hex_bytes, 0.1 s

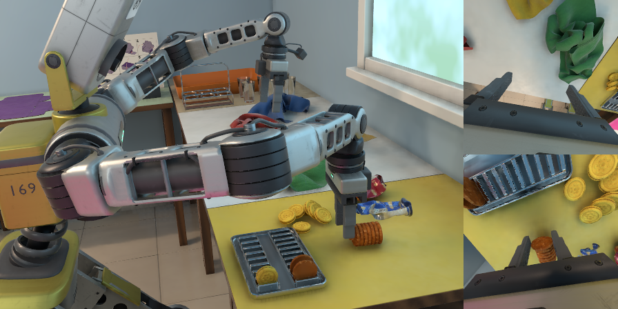R 185 468 823, 0 100 0, -7 0 100, 42. L 80 333 1282, -14 99 -3, 21 0 -98, 110. Base. Camera 514, -3 35 94, 100 7 0

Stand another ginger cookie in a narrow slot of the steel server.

84E7D277880580291DA4C800800800800800800000800800800
